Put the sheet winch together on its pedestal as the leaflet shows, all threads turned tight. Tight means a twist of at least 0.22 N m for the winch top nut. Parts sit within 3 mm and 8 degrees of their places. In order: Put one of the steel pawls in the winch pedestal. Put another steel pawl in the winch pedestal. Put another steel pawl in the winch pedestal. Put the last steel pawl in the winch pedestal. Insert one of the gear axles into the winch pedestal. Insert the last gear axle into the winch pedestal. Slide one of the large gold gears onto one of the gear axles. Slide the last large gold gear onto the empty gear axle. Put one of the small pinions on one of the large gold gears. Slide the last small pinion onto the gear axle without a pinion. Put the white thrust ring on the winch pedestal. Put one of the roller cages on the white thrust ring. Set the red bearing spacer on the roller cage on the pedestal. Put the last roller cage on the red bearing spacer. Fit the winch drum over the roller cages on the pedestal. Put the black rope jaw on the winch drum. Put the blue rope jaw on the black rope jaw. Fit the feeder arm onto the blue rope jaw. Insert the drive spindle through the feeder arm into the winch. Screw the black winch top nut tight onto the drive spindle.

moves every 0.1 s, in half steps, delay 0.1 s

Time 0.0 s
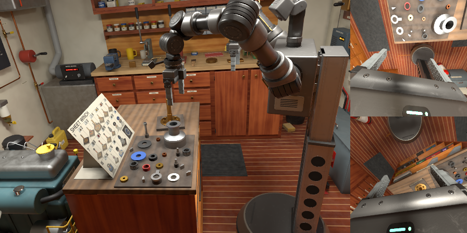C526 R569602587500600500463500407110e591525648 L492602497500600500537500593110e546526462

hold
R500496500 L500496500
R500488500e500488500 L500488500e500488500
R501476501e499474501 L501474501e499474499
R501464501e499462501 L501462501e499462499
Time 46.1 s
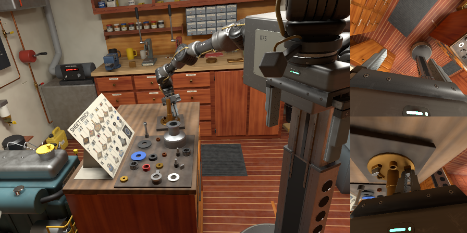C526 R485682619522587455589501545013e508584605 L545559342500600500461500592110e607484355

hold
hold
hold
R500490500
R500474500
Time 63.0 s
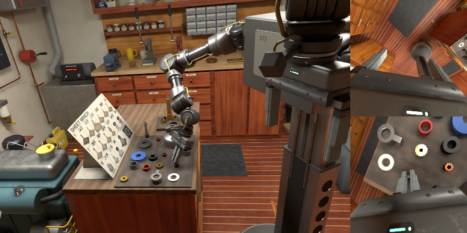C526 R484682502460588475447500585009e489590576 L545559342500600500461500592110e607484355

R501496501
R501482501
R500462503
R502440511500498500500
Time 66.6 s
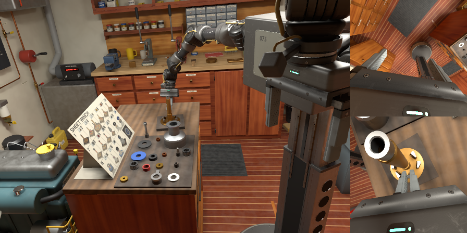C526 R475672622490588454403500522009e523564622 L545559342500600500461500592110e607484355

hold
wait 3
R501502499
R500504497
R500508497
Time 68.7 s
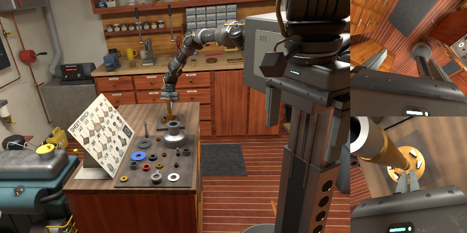C526 R475678621490588454403500522009e521568620 L545559342500600500461500592110e607484355

hold
hold
R500494500
R503482500
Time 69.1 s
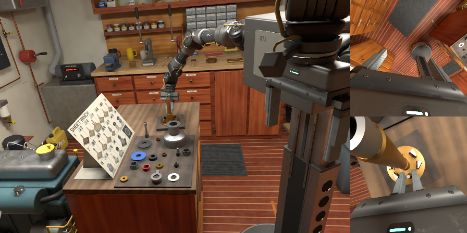C526 R475678621490588454403500522018e521568620 L545559342500600500461500592110e607484355

R515472505
R539468510500502500500
R559464507500506500500
R569456495503512500500
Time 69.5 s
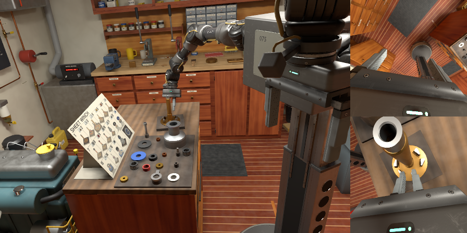C526 R482671623489588455403500525018e528560625 L545560342500600500461500592110e607484355

R566450471503518500515
R557446441501522499500e592442531
R541448418501522499500e583456521
R526454405501522499500e565468513
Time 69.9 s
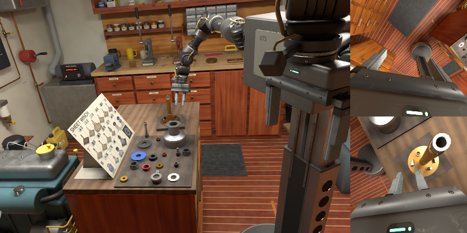C526 R494661612482589459408499539033e546547632 L545559342500600500461500592110e607484355

R514462399501522499500e542478507
R505468394501522499500e521492502
R500474392501522499500e501502499
R496480394501520499500e483512497
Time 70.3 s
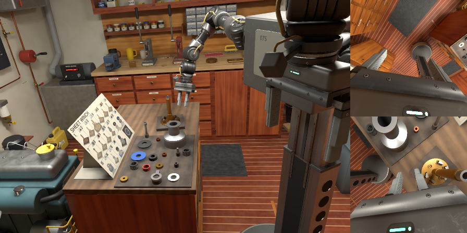C526 R496654590477590464415499553033e552545633 L545560342500600500461500592110e607484355

R491482391500520497500e465516495
R488488391500520497500e447526490
R486494392503520497500
R483498392501520499500
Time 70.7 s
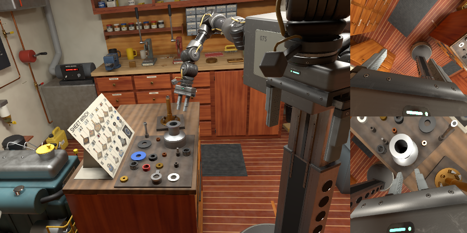C526 R494651567473591469424500565033e541550630 L545559342500600500461500592110e607484355

R482504393501520499500
R481510392501520499500
R478518392501520499500
R478528395501522499500
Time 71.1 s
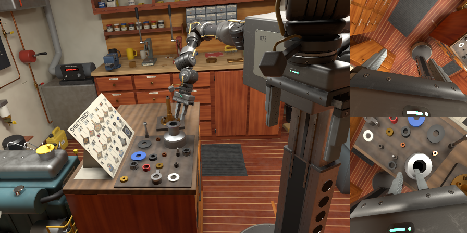C526 R490653545470592474435500576033e518561620 L545559342500600500461500592110e607484355

R479542405503520497500e380558402
R480558417502518496500e403554399
R484566436501516499500e432554419
R493566460500510500500e468550448
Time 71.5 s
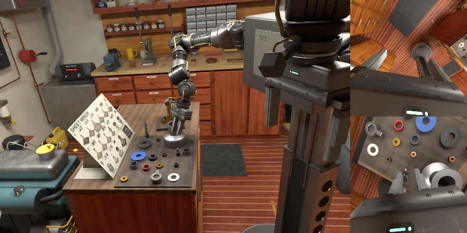C526 R486664527468593480445500584033e498573599 L545560342500600500461500592110e607484355

R498554480
R500540494500502500500
R500522500
R500510500
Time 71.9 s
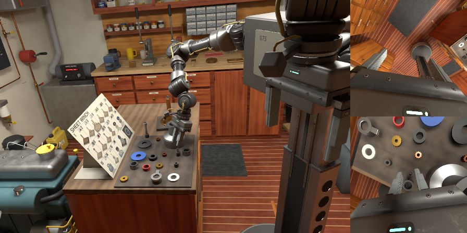C526 R486673524468593481447500585033e496580595 L545559342500600500461500592110e607484355

hold
hold
hold
hold
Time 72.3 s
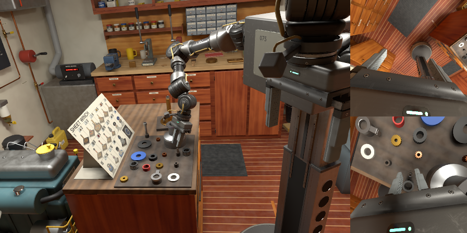C526 R486674524468593481447500585033e497580595 L545560342500600500461500592110e607484355

R501512501
R500526503
R500536503
R501534501
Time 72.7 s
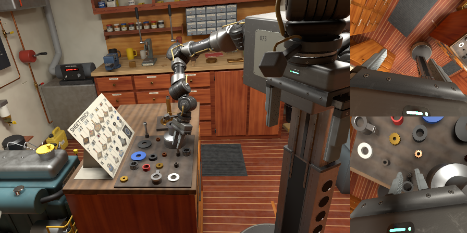C526 R486678524468593481447500585033e498582595 L545559342500600500461500592110e607484355

R503524500
R500514500500500500467
R500506500
hold
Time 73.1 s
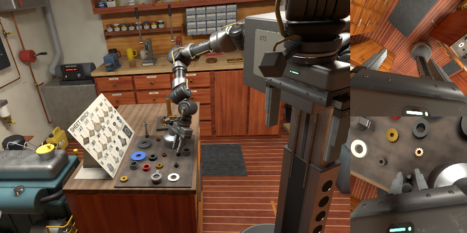C526 R486682524468593481447500585019e498585595 L545559342500600500461500592110e607484355

hold
hold
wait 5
R500498500
R500484500
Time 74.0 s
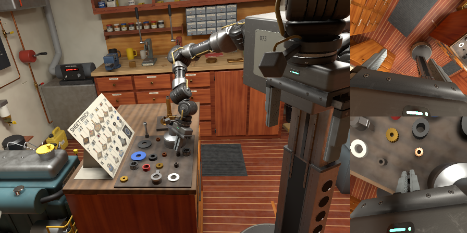C526 R486682524468593481447500585009e498584595 L545559342500600500461500592110e607484355

R500464500
R500436503
R501412507500504500500
R498398518500518500500e480436502
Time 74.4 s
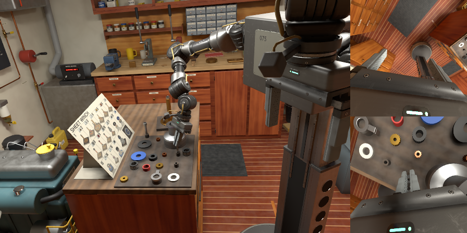C526 R486670525468593480448500585009e497578597 L545559342500600500461500592110e607484355

R495396532500532500500
R490404553501546499500
R486420573501556499500
R484438594503566500500e502440517
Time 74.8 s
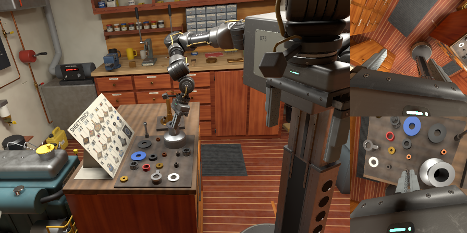C526 R484649535464593490476501597009e495564598 L545560342500600500461500592110e607484355

R485458607503570500500e516452529
R487478614500574500500e534466542
R487496617500574500500e545486548
R487510617500572500500
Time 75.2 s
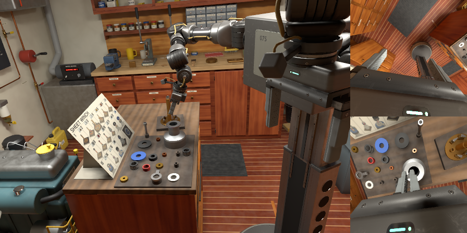C526 R481644558464593509527501596009e502557607 L545559342500600500461500592110e607484355

R488520616501570499500
R490530611503570500500
R491538607501568501500
R490546603500566500500
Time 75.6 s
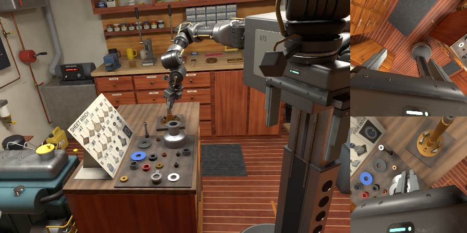C526 R478650582473593527571500570009e511558615 L545559342500600500461500592110e607484355

R491552599500564500500
R494558590500562500500
R495562579500558500500
R495562559500546500500
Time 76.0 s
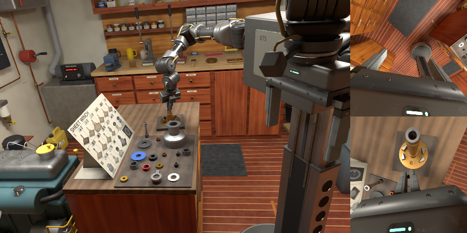C526 R476662601489593535595500531009e512560616 L545559342500600500461500592110e607484355

R497556541501532501500
R499542520501516501500e482508487
R500528506e486506488
R500512500
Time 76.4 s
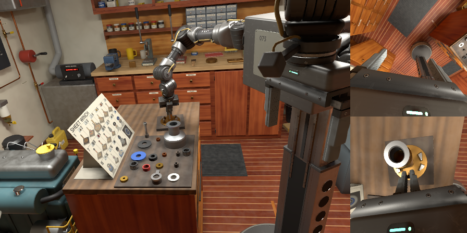C526 R476672607494593537599500517009e509563613 L545559342500600500461500592110e607484355

R503504500500500500500
hold
hold
hold
hold
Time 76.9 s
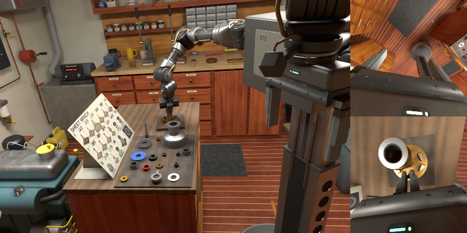C526 R476673607494593537599500517009e509563612 L545559342500600500461500592110e607484355

hold
R500500500
R499504501
R499508501
R500510500
R500510500
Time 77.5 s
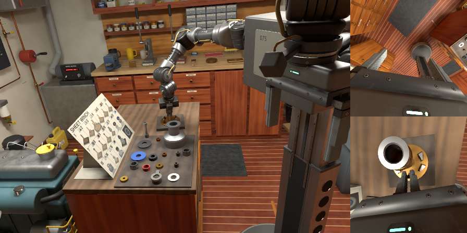C526 R476674607494593537599500517009e508564612 L545559342500600500461500592110e607484355

R500510500
R501510499
R500510500
R500510500
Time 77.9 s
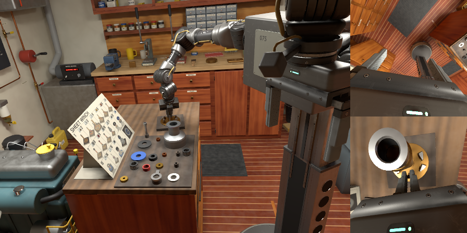C526 R476676607494593537599500517009e507565611 L545559342500600500461500592110e607484355

R500510500
R500508500
hold
hold
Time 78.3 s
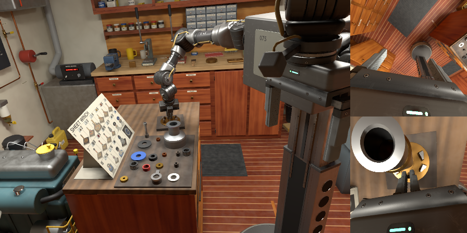C526 R476678607494593537599500517009e507566611 L545559342500600500461500592110e607484355

R500502500
hold
R500502500499500499510
R500502500500500500509
hold
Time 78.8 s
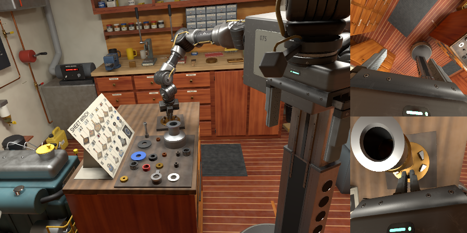C526 R476678607494593537599500517009e507566610 L545559342500600500461500592110e607484355

hold
R500492500
R500478500
R495466489500496500500
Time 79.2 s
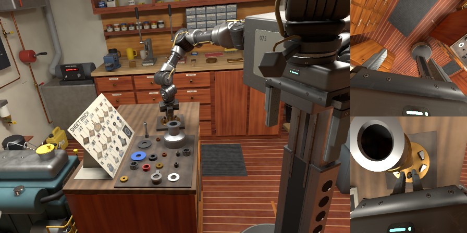C526 R476677607494593537599500517018e508565611 L545559342500600500461500592110e607484355

R487460471500488500500
R476464446503480500500
R464472421506474500500
R456480401506470500536
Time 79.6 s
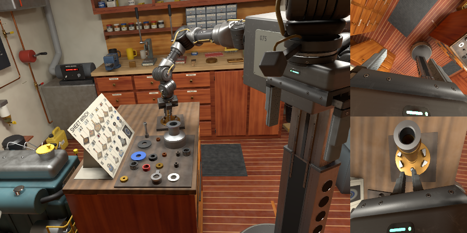C526 R472669599489592537596500527018e504564608 L545559342500600500461500592110e607484355

R454488395504470502500e437506433
R454494395504470502500
R455496397506472503500
R458500397504474504500
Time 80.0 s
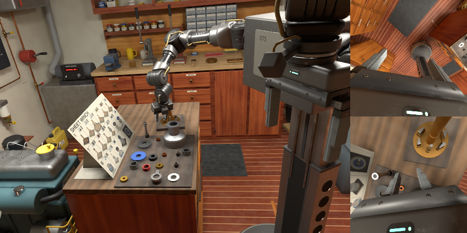C526 R463667577480591537588500547054e491566593 L545560342500600500461500592110e607484355

R458504397503474503500
R455506397504472502500
R454506395504472502500
R455506394503474503500e464508413
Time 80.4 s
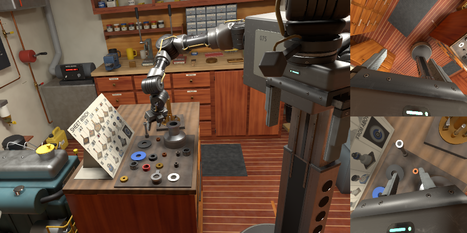C526 R454668555471589535577500564054e482569575 L545559342500600500461500592110e607484355

R457508395501474504500e470506413
R457510395503474503500
R458512397503474503500
R458512397501474504500
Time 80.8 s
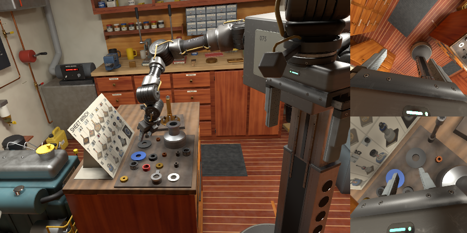C526 R445670533463588531563500577054e477571556 L545559342500600500461500592110e607484355

R457514395501474504500
R457516395501472504500
R457518395503472506500
R456520398503472506500
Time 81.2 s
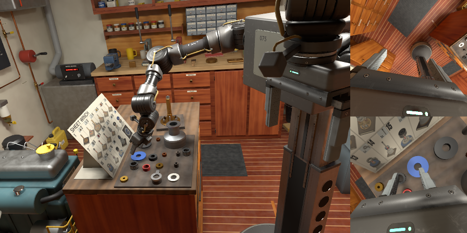C526 R436673510455586524547500588054e476575538 L545559342500600500461500592110e607484355

R459522401501472504500
R463520411501474504500
R471522426500476506500
R478522447498482504500
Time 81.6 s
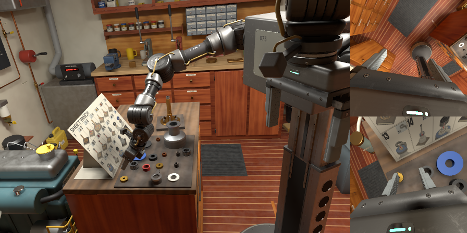C526 R428677490449584516529499596054e479580523 L545560342500600500461500592110e607484355

R487520468499490501500
R492514486
hold
hold
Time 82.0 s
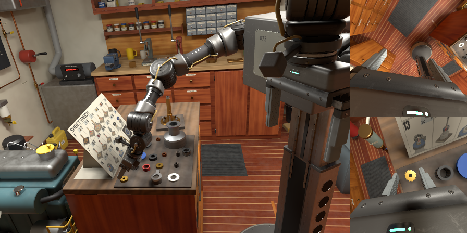C526 R425681484447584512523500597054e481582519 L545559342500600500461500592110e607484355

hold
hold
hold
R501512501
R501522504
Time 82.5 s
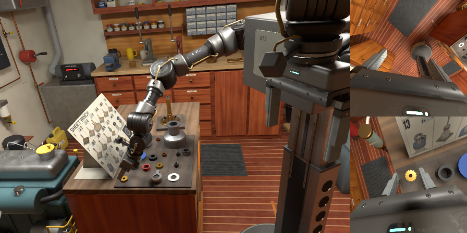C526 R425681484447584512523500597054e481583519 L545559342500600500461500592110e607484355

R501528504
R500526503
R500522500
R500512500
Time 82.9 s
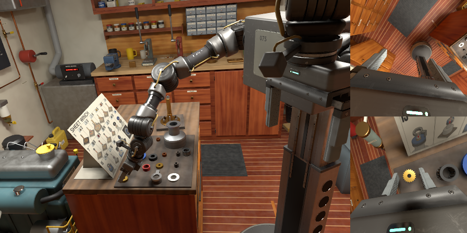C526 R425687484447584512523500597054e483587517 L545559342500600500461500592110e607484355

R500506500
Re500498492
hold
R500498500500500500472
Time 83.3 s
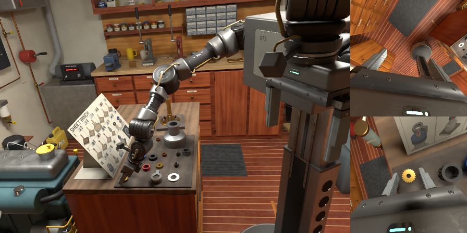C526 R425688484447584512523500597054e483587516 L545559342500600500461500592110e607484355

hold
hold
hold
hold
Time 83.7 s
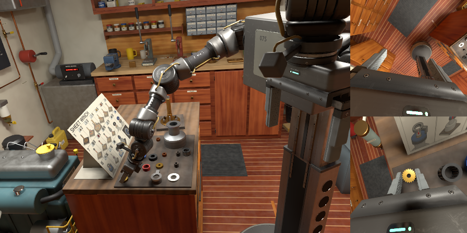C526 R425688484447584512523500597033e483587516 L545559342500600500461500592110e607484355

hold
R500496500501500501492
R501486501
R504472507500502500500
R512460530499512499500
